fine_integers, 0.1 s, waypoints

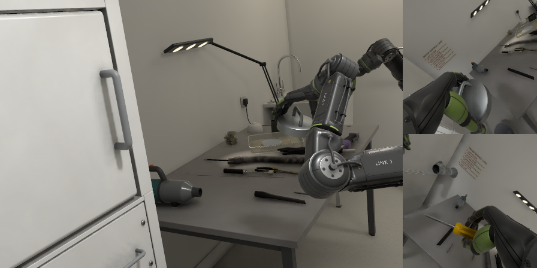R 417 -186 422, 30 7 -95, 92 24 31, 25, tips 15 26 124, 24 66 125, 6 66 125, -10 43 56, -22 41 51. L 420 179 428, 30 -8 -95, -92 25 -31, 96, tips 15 15 121, 20 -109 122, 4 -109 125, -13 -106 122, -28 -106 100. Base. Camera -48 1278 713, 58 -78 -23, -81 -56 -14
41737,-18601,42246,17812,23157,3652,2506,1497,2621,12396,2366,6647,12522,622,6608,12511,-1033,4295,5611,-2189,4144,5079,41992,17895,42764,-17726,23226,-3697,9600,1540,1464,12145,2024,-10912,12171,392,-10865,12506,-1251,-10609,12190,-2841,-10634,10023,0,0,0

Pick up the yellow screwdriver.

41741,-18538,42290,17910,23115,3616,1053,1589,4223,11984,2273,5936,12347,597,5896,12263,-1069,4245,5573,-2147,4143,5072,41993,17967,42782,-17697,23299,-3782,9347,1148,462,12346,2016,-10518,12274,428,-9929,12615,-1193,-10106,12307,-2828,-10592,10066,120,2693,-3
